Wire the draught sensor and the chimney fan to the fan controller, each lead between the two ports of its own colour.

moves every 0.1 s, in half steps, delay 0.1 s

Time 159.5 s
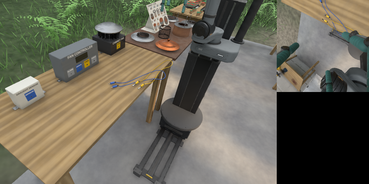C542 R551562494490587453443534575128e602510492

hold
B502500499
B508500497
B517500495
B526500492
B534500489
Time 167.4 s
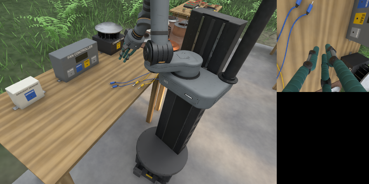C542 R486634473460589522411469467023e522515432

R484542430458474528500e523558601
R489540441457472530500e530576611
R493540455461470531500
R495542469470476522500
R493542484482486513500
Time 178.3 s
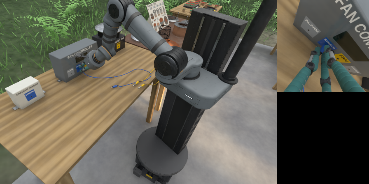C542 R422652464438567539443426536015e487548423

R476494515
R472494517
R467494519
R463494521
R496504502500500500500
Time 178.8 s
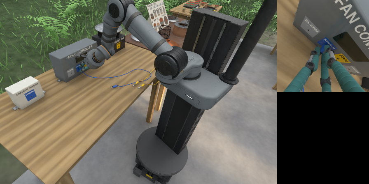C542 R422652465439569539442427536016e487548423

hold
hold
hold
hold
hold
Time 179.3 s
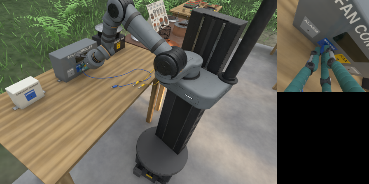C542 R422652465439568539442427536015e487548423

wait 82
R502502499
R504502498500500500510
R504502498500500500508
hold
hold
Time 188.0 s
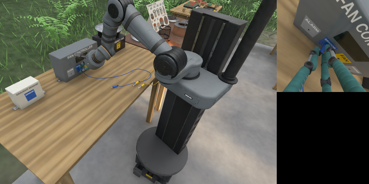C542 R422653464438568539442427536023e487548423

R500498500
R504496498
R506494495500498500500
R517486490500496500500
R531476486499490498500
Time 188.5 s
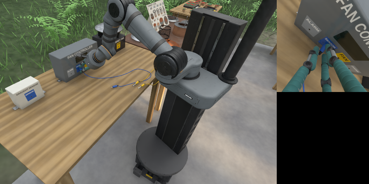C542 R424651464438568539442427536023e488547423

R545470482499482498500
R557472481499474498500
R565476478498468495500
R567482479495466494500
R571486477496464495500
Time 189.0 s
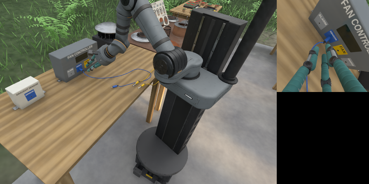C542 R438644458433571524433429523023e499537427

R572492479498464495500
R574496480498464496500e553484549
R574500480497464499500e559496544
R575506482497464499500e556506547
R575510482498464501500e552510558
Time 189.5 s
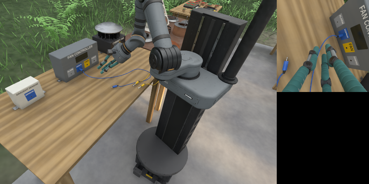C542 R458642453431573501427431500023e513531439

R575516482497464503500e553518569
R573520483498464505500
R569526482498464505500
R564532482498464505500
R550538484497468503500
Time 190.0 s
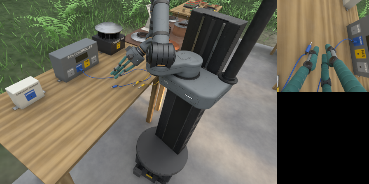C542 R478648448432569478434428478023e528537455

R534542487498472501500
R518532492499480498500
R506518495499490498500
hold
R500502500
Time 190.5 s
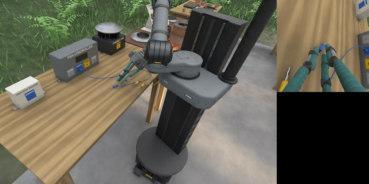C542 R485655445436568464440427467023e532546466

hold
hold
R498502501
R497504499
R495506498500498500500
R493508499
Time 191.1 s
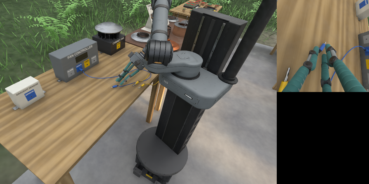C542 R484656445436568464440427467023e532547467

R493508499
R495506498
R495506498501498502500
R495506498
R493506499
